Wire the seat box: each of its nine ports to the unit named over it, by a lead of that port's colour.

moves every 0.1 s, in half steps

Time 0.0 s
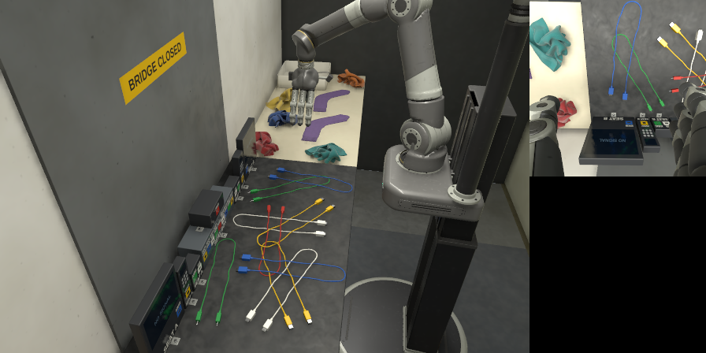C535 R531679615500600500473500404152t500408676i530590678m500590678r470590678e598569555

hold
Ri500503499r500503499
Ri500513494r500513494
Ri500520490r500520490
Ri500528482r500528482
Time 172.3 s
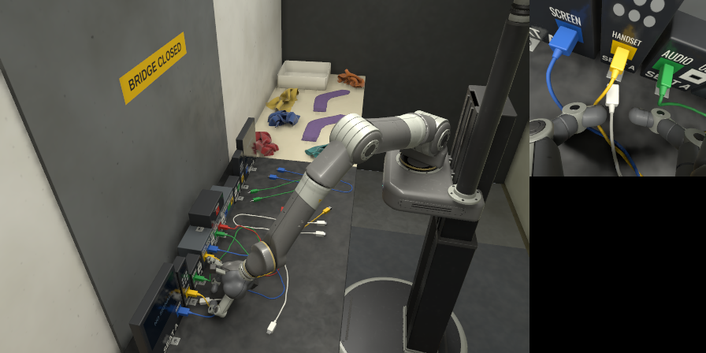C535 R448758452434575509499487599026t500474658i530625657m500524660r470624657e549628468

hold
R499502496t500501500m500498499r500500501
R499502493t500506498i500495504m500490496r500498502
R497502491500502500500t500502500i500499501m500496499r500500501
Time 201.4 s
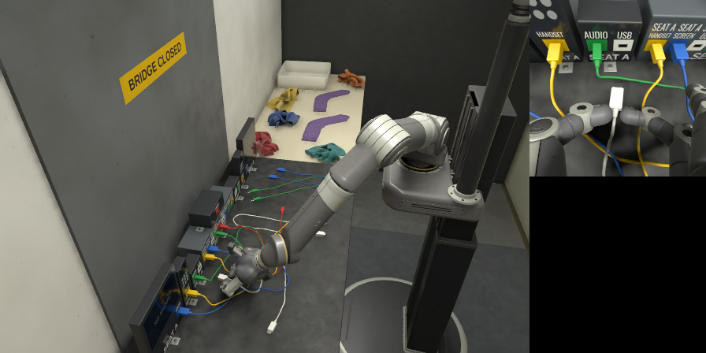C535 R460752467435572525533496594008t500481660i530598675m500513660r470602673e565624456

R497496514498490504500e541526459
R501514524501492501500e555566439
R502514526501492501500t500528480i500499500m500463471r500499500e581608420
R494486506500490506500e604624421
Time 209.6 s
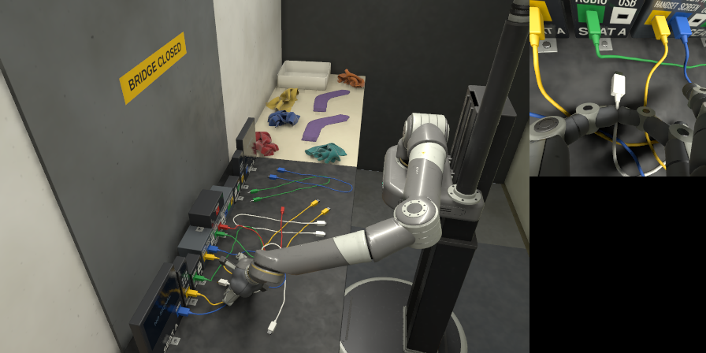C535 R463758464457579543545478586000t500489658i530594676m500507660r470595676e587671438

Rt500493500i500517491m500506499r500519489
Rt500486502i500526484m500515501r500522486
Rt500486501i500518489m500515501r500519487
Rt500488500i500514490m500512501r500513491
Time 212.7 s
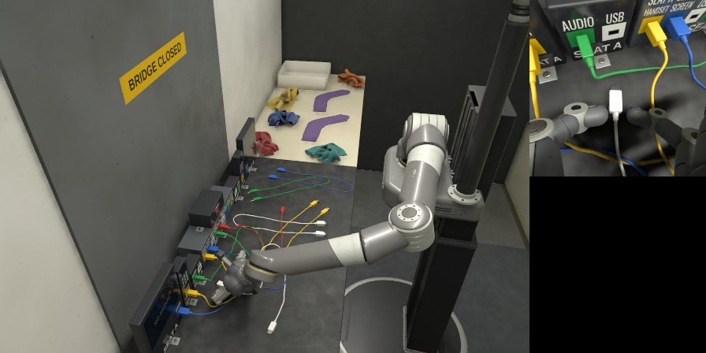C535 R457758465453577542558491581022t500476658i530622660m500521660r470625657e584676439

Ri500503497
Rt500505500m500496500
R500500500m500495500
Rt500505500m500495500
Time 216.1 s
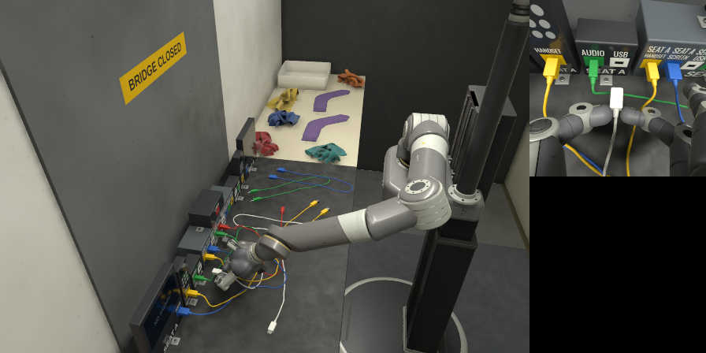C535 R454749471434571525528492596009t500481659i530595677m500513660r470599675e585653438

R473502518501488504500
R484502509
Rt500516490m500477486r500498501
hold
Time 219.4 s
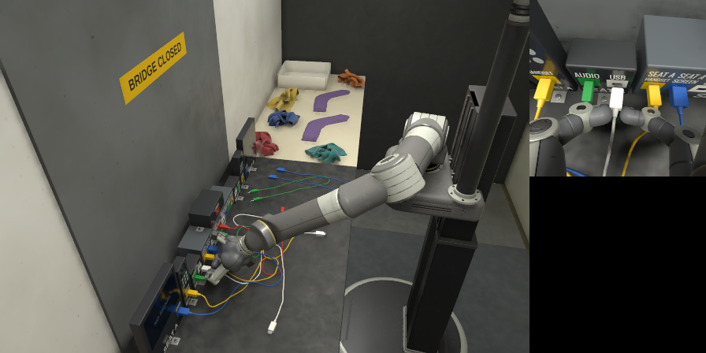C535 R446749474433572517523498597009t500481660i530626656m500513660r470626656e571642445

hold
hold
hold
R497500503
R501500501
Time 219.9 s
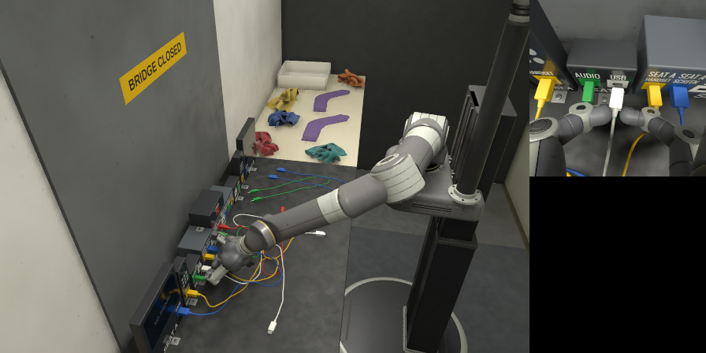C535 R446749474433572517523498597009t500481660i530626656m500513659r470626656e571642445

R503500503
R504500502
hold
hold
hold
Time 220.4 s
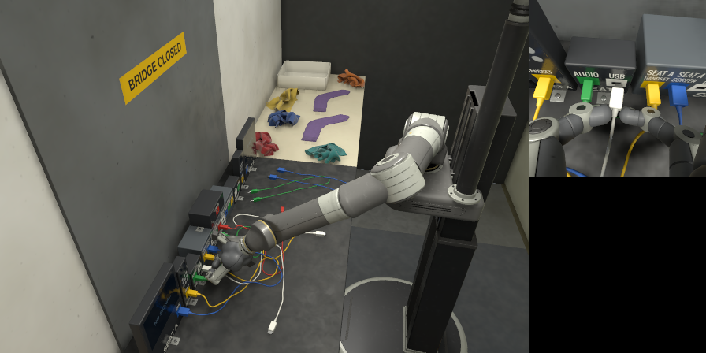C535 R446749474433572518523498597009t500481660i530626656m500513660r470626656e572642445

R504502499496498501500
R509504497494496503500e512508492
R506500500496496507500e514514489
R504500502494496511500e522534482
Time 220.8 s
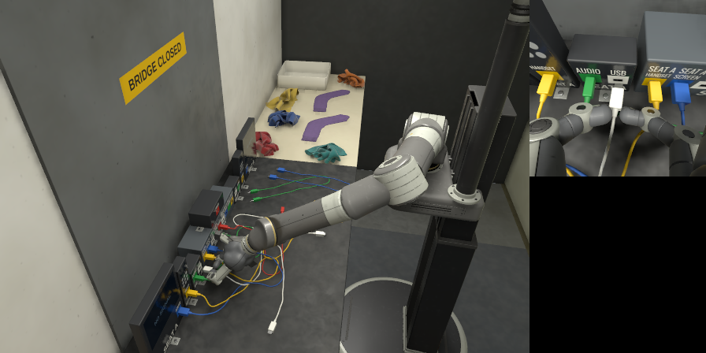C535 R447749474431571514521502598009t500481660i530626656m500513660r470626656e573643444

R504502502490494512500
R503498500490492512500e555600465
R499496499493494510500
R494498500497496506500
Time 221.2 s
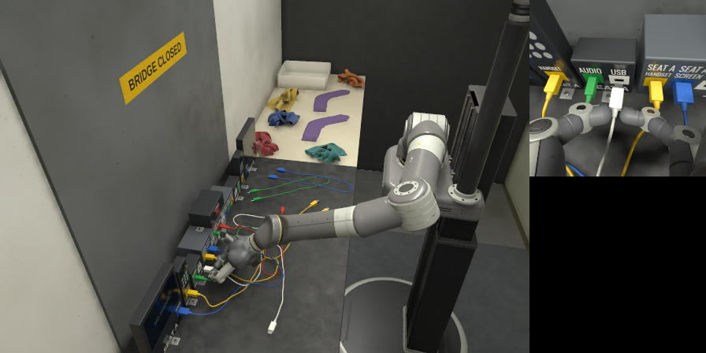C535 R448749474425565506516510598009t500481660i530626656m500512660r470626656e582659439

hold
R497500503
R499500501
hold
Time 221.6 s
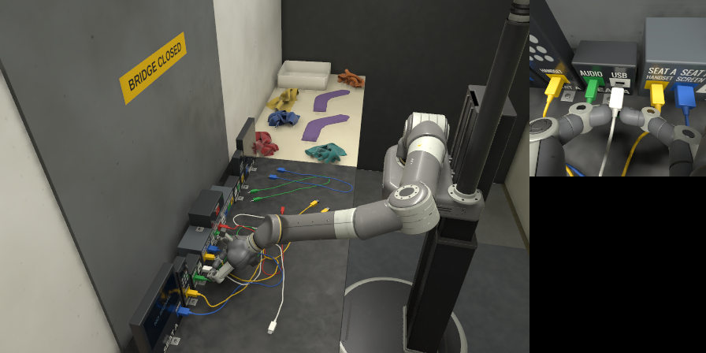C535 R447749474424565505515510598009t500481660i530626656m500512660r470626656e582661439

hold
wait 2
R500500503
hold
R497500503
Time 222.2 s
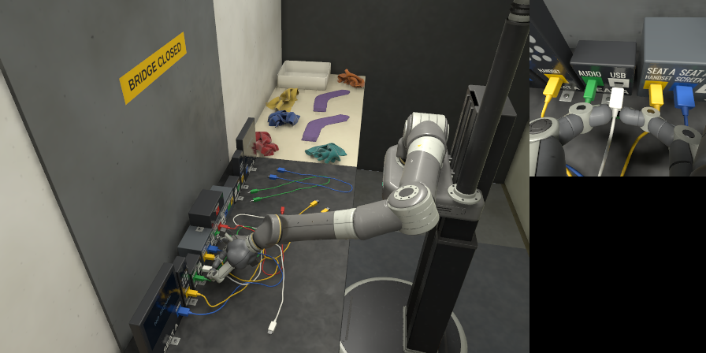C535 R447749474424565505515510598009t500481660i530626656m500512660r470626656e582661439

R496498501
R494498503
R494500503
R494500503
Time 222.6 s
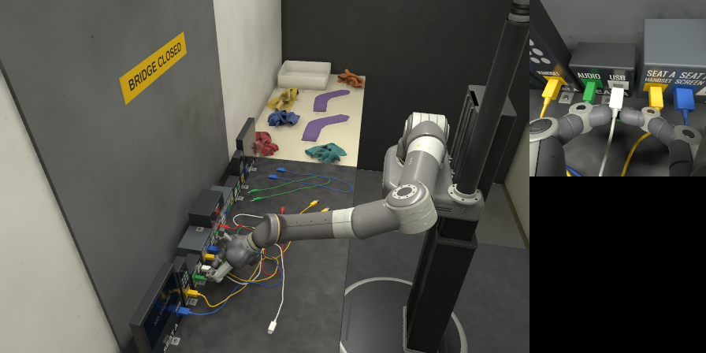C535 R446749475424565505515510598009t500481660i530626656m500513660r470626656e581661439

hold
hold
hold
R493500501i500501499
R490500504
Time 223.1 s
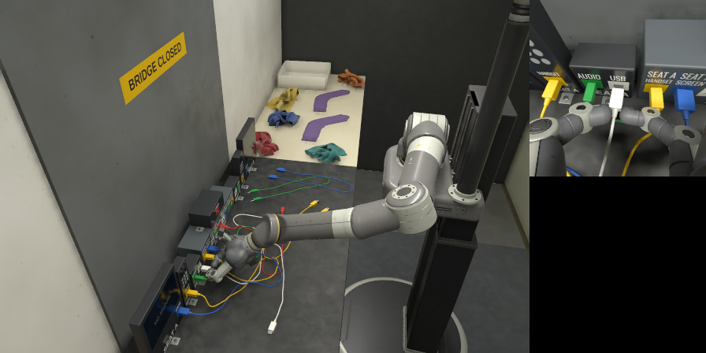C535 R445749475424565505515510598009t500481660i530626656m500512659r470626656e581661439

R487498504
R484498507
R483500508
R481502509
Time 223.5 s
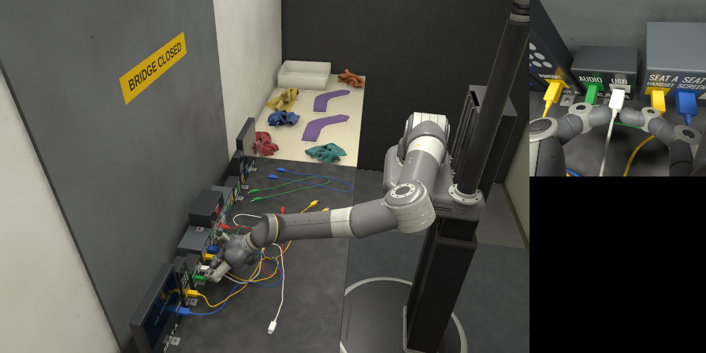C535 R444749474424565505515510598009t500480660i530626656m500512659r470626656e580660440

hold
hold
hold
hold
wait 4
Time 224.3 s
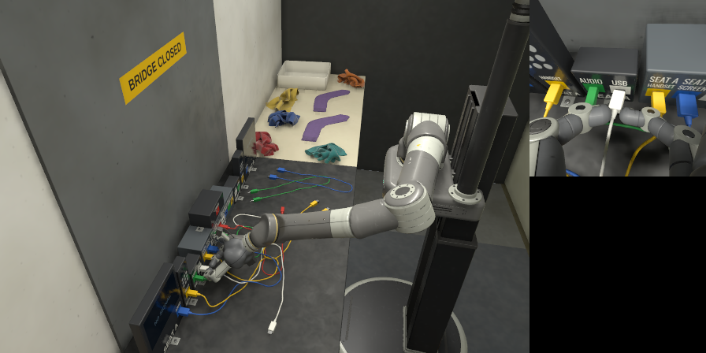C535 R444749474424564504515510598009t500480659i530626656m500512659r470626656e579661440

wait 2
R487506512
R487506515
R485508517
R484508518
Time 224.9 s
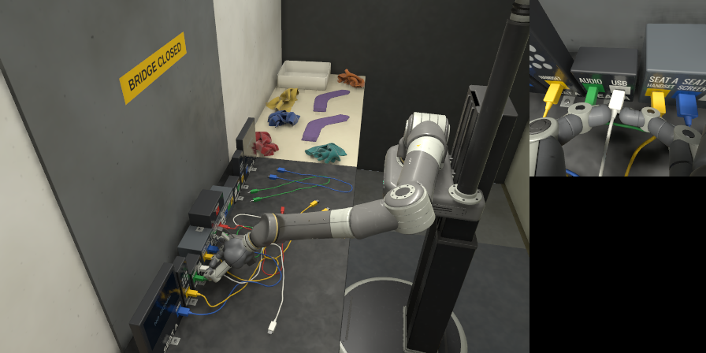C535 R444749474424564504514511598009t500480659i530626656m500512659r470626656e579661440

R481510521
R478510521
R477510522
R474510522t500514493
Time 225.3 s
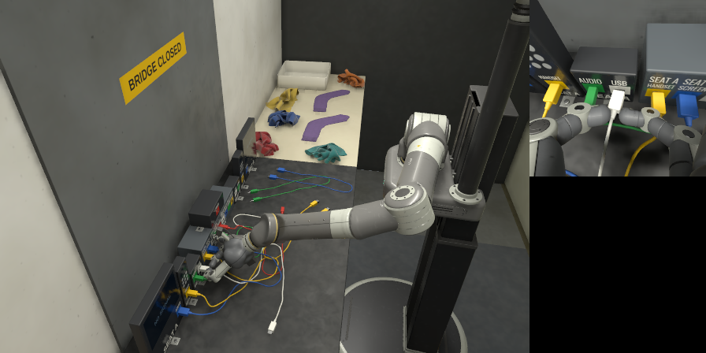C535 R444749474423564504514511598009t500479659i530626656m500512658r470626656e579662440

Ri500505495
Ri500506494m500487494
R475508523
Rt500515494i500500499
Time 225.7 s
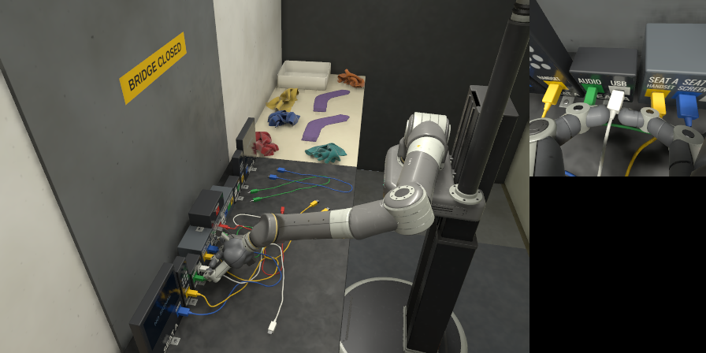C535 R444749475423564504514511598010t500478658i530631651m500511657r470626656e579662440

hold
hold
R481508521
R485508519
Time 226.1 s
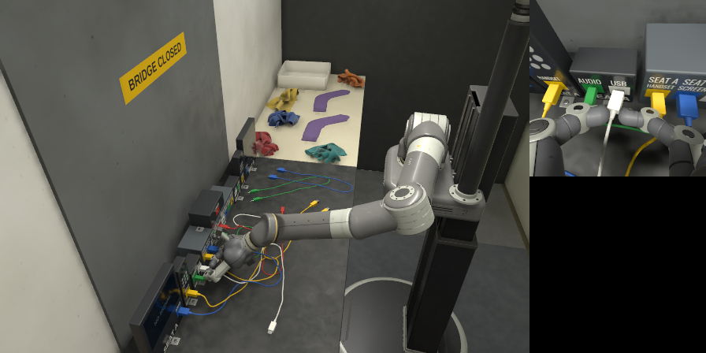C535 R444749475423564504514511598010t500478658i530626655m500511657r470626656e579662440

R488508519
R491508520
R494508520
hold
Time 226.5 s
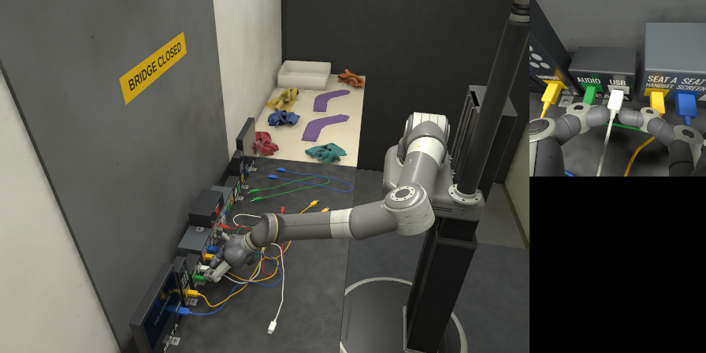C535 R444749475423564504514511598009t500478659i530626655m500511658r470626656e580662440

Ri500500501
hold
Ri500499501
hold
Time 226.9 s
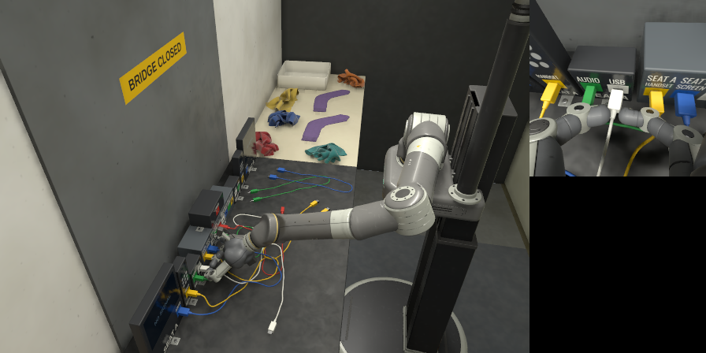C535 R444749475423564504514510598009t500479659i530627655m500511659r470626656e580662440

R490508518
R488508519i500503497
R485508522i500508493
R481510524
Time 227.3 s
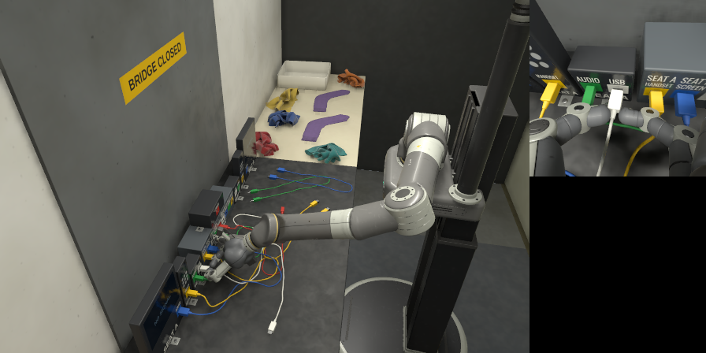C535 R444749475423564504514510598009t500479659i530624658m500511659r470626656e579662440

R480510525
R477510528i500501499
R475512529
R471512530
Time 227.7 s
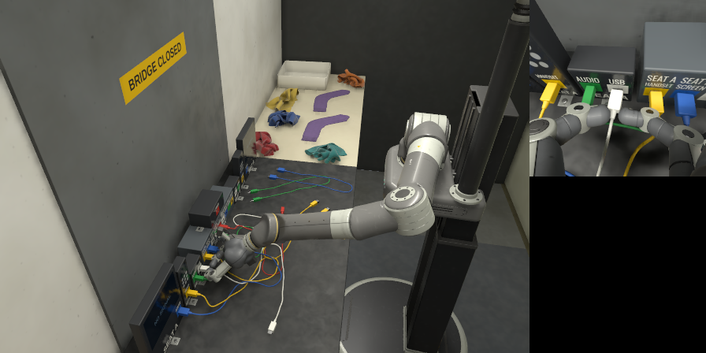C535 R444749475423564504514510598009t500478658i530629652m500511658r470626656e579663440

R468512533
Ri500497502
hold
R469512532
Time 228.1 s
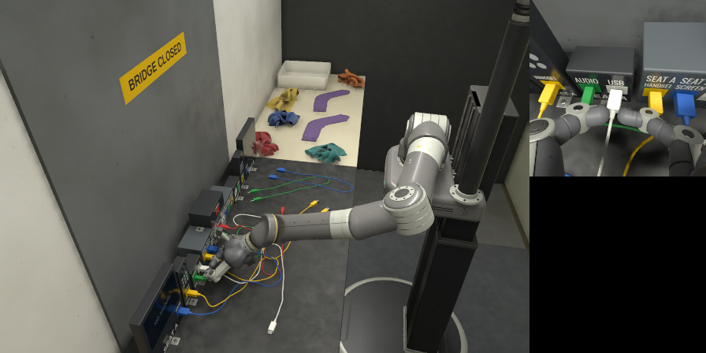C535 R444750475423564505515510598009t500478659i530626655m500510658r470626656e579662440

Rm500490495
Ri500501500
Ri500501500
R471510530499498499500
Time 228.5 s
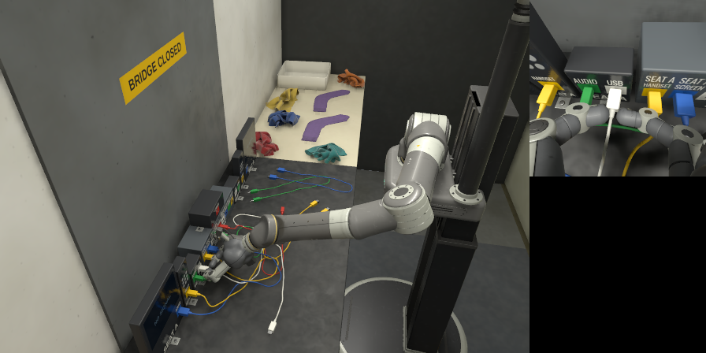C535 R444750476424564506516510598009t500477660i530627655m500509657r470626656e578661440

R472510529
R480506522t500510496m500495497
R485502514
R493500507m500495497
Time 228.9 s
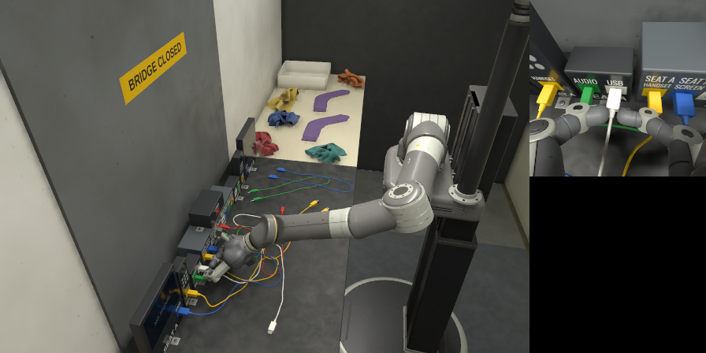C535 R444750476424565507517509598009t500477660i530626655m500509658r470626656e579661440

R497498503
R498498504
R498498504
R497498503
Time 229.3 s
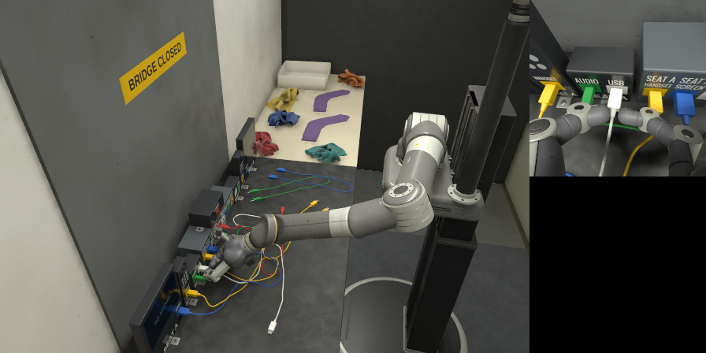C535 R444749475424565506516510598009t500478660i530626656m500510658r470626656e579660440

hold
Rt500506497m500495497
R501498501t500502499m500498499
R504498502t500499500m500501500
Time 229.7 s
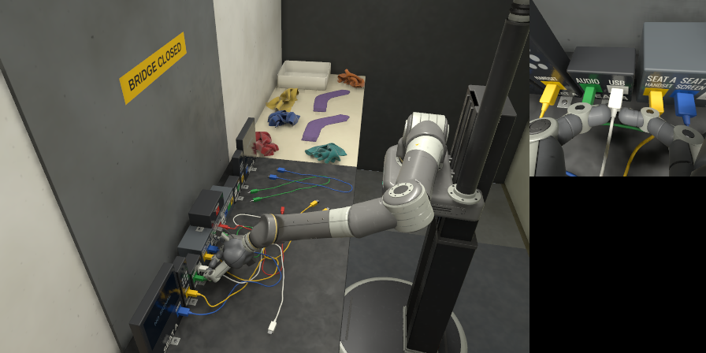C535 R444749475424565506516510598009t500479660i530626656m500511659r470626656e579660440

R507496502t500497500m500502500
R508492500t500495500m500503500
R508482500t500494500m500505500
R511474497t500495499i500499501m500510501r500499501
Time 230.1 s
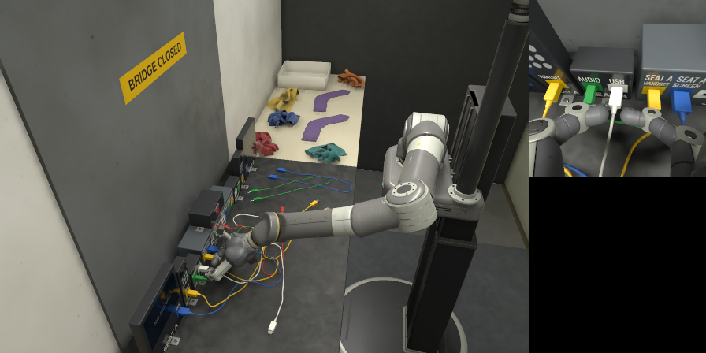C535 R446747475424565505516510598016t500475660i530626656m500514659r470626656e581659439

R530472491500494492500t500498498
R551470482500486483500
R569468468502470473500t500501499m500503501
R582468456502456465500
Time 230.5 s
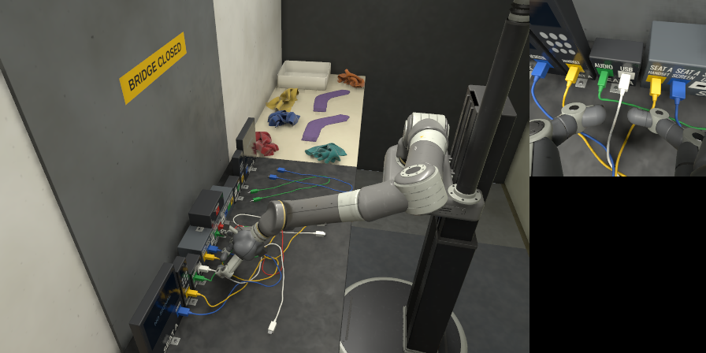C535 R456740470432573497504508600026t500473658i530625656m500522660r470625657e584643439

R579474447498448463500
R574482441497442467500
R573492434495438477500
R571498427492436486500
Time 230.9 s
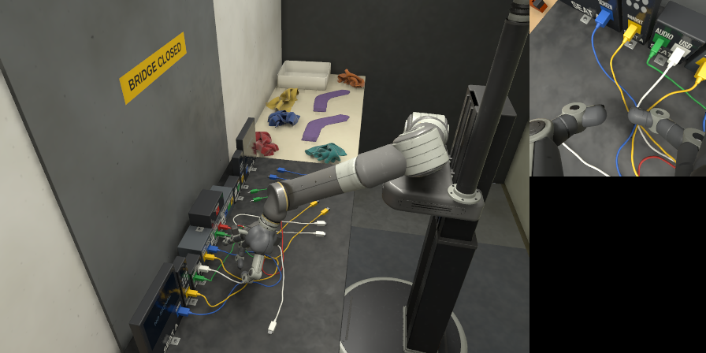C535 R474737457455585472465512593026t500474658i530625656m500523660r470625657e582623447

R567504428490438495500
R563510432490442504500
R555516436490448512500
R547520442488452519500
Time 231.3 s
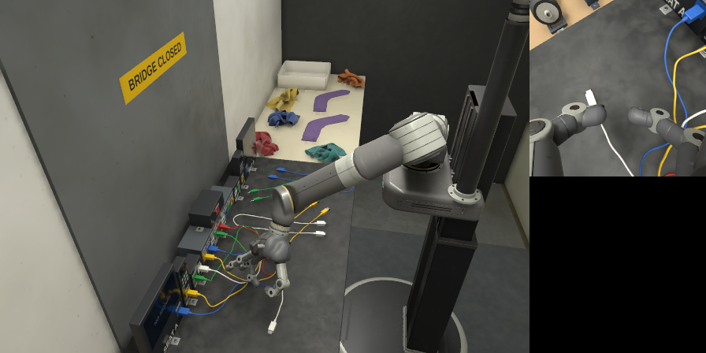C535 R488739441470582451428515568026t500474658i530625656m500523660r470625657e580618450

R538526450491458525500e500528486
R531534460492464529500
R522540468495470530500
R509542480495476527500
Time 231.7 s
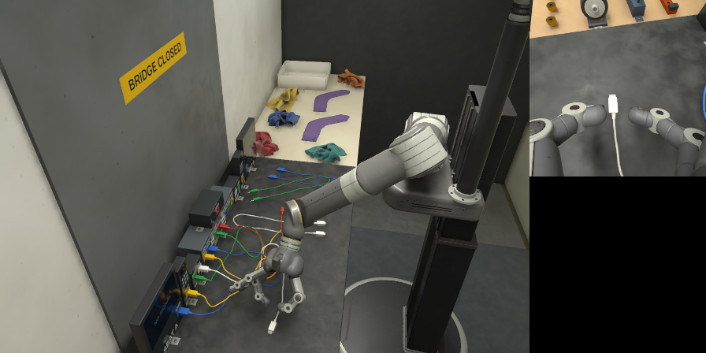C535 R495745432469572438410500544026t500474658i530625656m500523660r470625657e580626446

R502540490497484520500
R497536497498492513500
R497520500
R499506501499500501500
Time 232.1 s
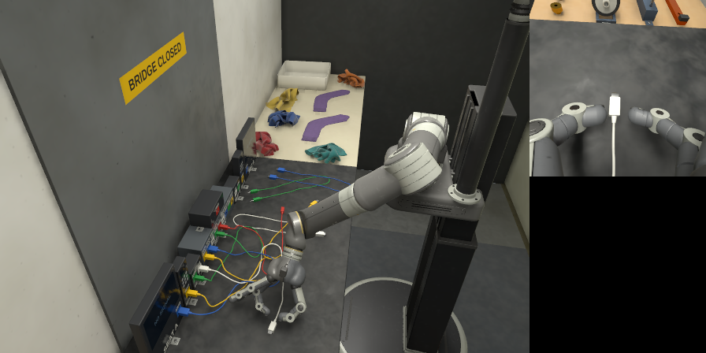C535 R495753430467568434407491537026t500474658i530625656m500523660r470625657e578634444

hold
hold
R501512499
R501522499501502501500
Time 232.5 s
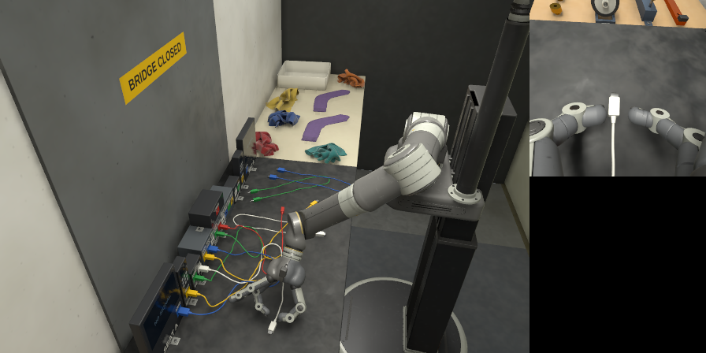C535 R495754430467568434408491537026t500474658i530625656m500523660r470625657e578635444

R501526501
R501522499
R500516500
R500508500
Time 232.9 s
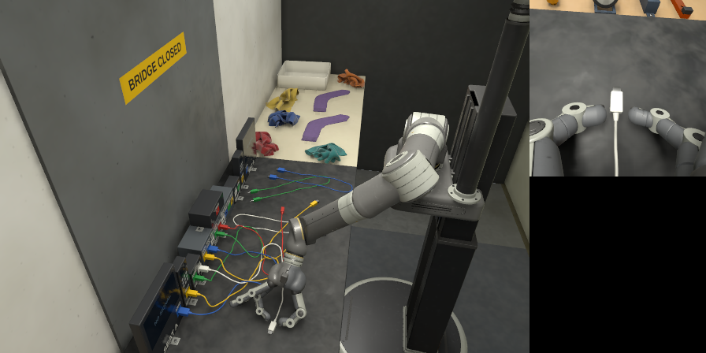C535 R495759430466568435408490538026t500474658i530625656m500523660r470625656e578639443

R501504501
hold
R500502500r500499501
hold
Rt500505500m500496500
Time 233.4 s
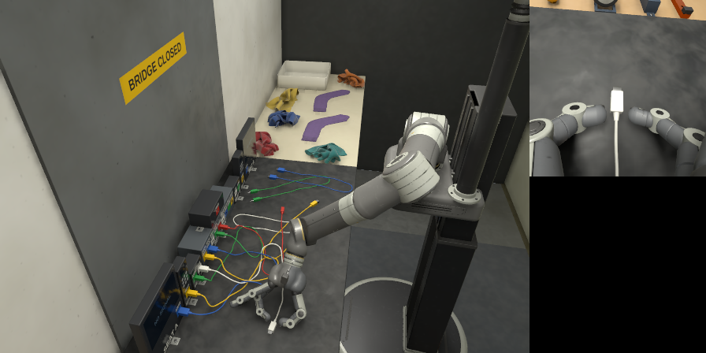C535 R495759430466568435408489538026t500474658i530625656m500523660r470626656e578640443

Rm500495500
Rt500505500m500495500
R500500500t500504500m500495500
Rt500503500m500495500
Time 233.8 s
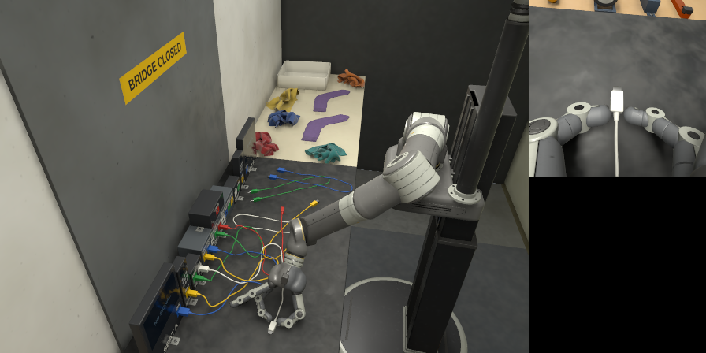C535 R495759430466568435408489538014t500480658i530625656m500517660r470625656e578640443

Rt500503500m500495500
Rt500504500m500498500
Rt500502498i500497502m500495497r500497503
Ri500496504r500495504
Rt500503498i500495505m500493497
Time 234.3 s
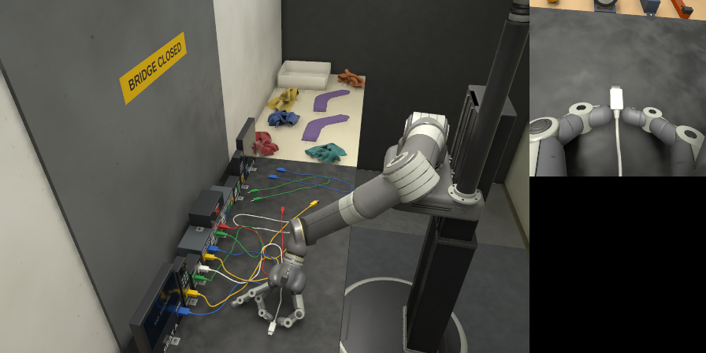C535 R495759430466568435408489538010t500481658i530623658m500514660r470625657e578639443

Ri500495504
Rt500504498i500497502m500493497r500493506
Rt500505498
Ri500503497m500492496
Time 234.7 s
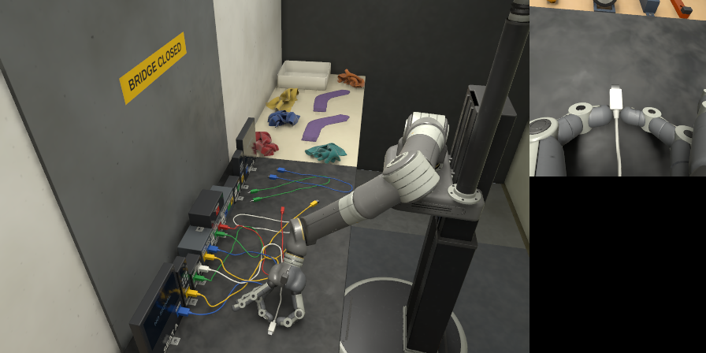C535 R495759430465568435408489538010t500481658i530615665m500514660r470624658e578639443

R501502499t500506497i500504497m500491495r500493506
hold
Rt500507496i500504497m500489494r500492506
hold
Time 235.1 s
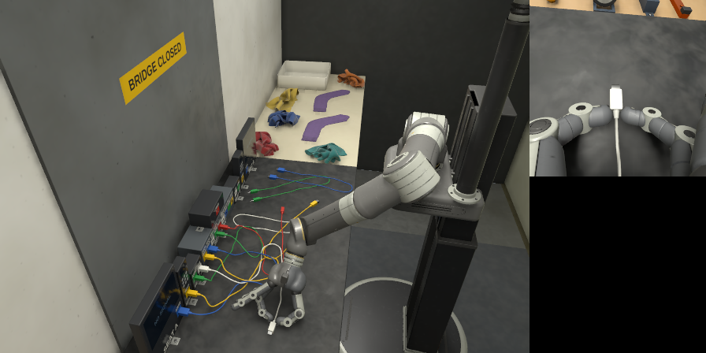C535 R495759430465568436408489538010t500481658i530617663m500514660r470622659e578639443

Rt500508496i500499500m500488494
Rm500487493r500492506
Rt500509495i500499501m500486493
Rt500510495i500494504m500485492
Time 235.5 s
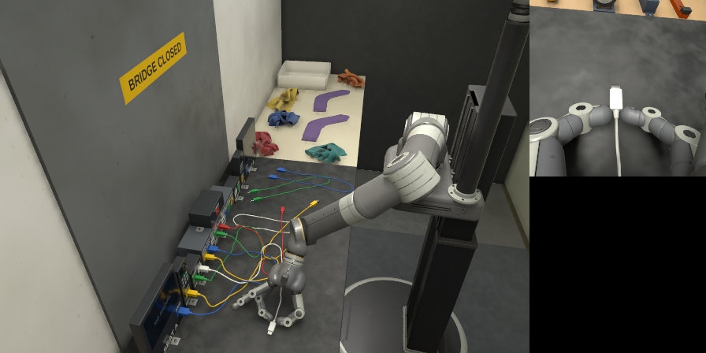C535 R495759430465568436408488538009t500481658i530617664m500514660r470622659e578639442

hold
R501500499t500511494i500498501m500484491
R501488499e500492503
R500470503496502496500t500511493m500482489r500492506e506478503
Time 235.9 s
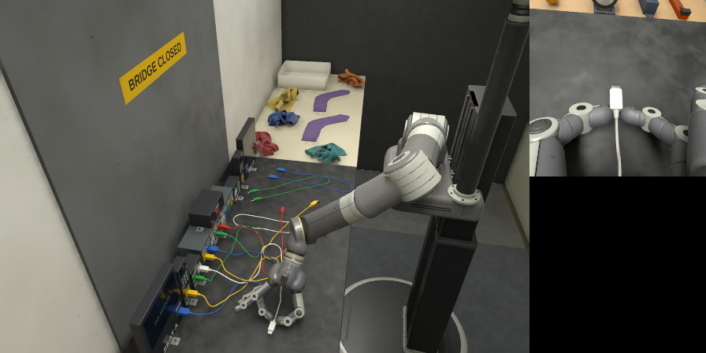C535 R495758430465568435408489538009t500481658i530607671m500514661r470618662e579639443

R497446514493512493500t500512493i500506495r500492505
R494428528489522491500i500504497m500481489r500492505
R484418551488530490500i500502498m500482489r500492505
R477418572488538487500t500510494i500501499m500485491r500493504
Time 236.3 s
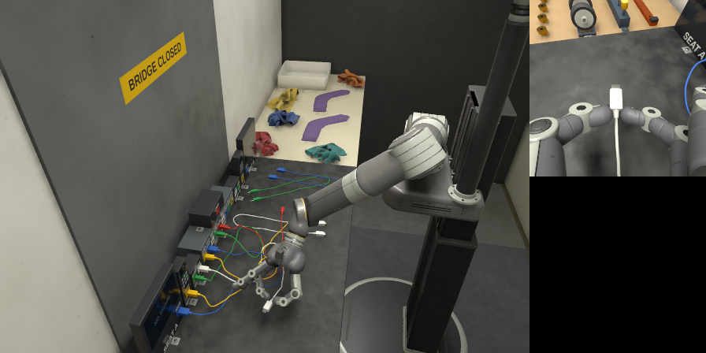C535 R492740439458565437417499555009t500481659i530606671m500514661r470607669e580626446

R471434591489544486500t500512493i500501499m500482489r500493504e496438531
R466450601492546486500t500513492m500480487r500494504e492454529
R463464604493546487500t500515491m500478486r500495503e488462528
R459474605497548489500t500516491m500476485r500495503e489470524
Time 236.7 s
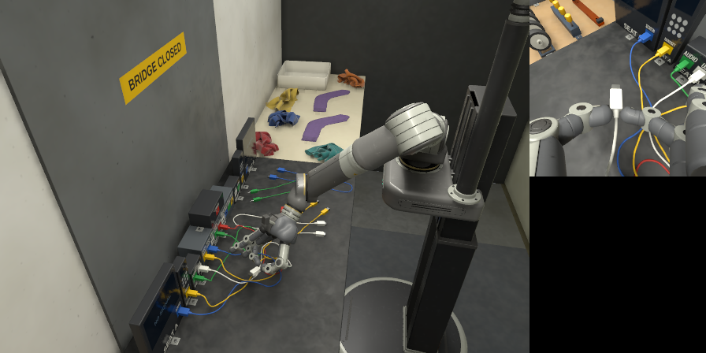C535 R485731458446567449438510578009t500481659i530603673m500514661r470601673e578614453

R456486608502550490500t500516490i500506496m500476484r500496502e493482515
R456494605505552490500m500475484e494492508
R453506605509556495500t500517489m500474483e494510497
R449520600513556499500e493530484
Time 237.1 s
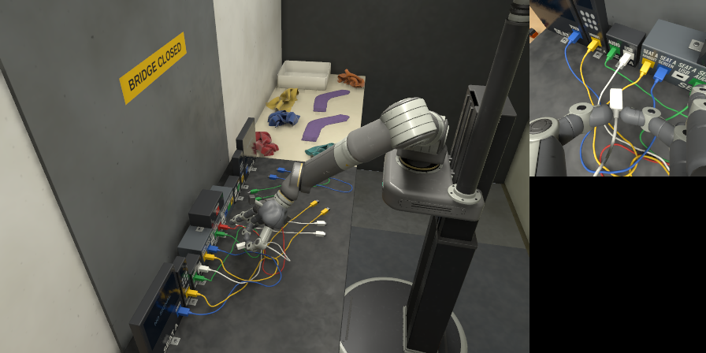C535 R473730486434572479480510597009t500481659i530604673m500514661r470598675e576612456

R445540590517558503500e494562467
R444554578520558506500t500518488m500473481r500499501e493588457
R452562557518550508500e498606452
R461562534515536507500t500519488i500504498m500472481r500498501e503620453
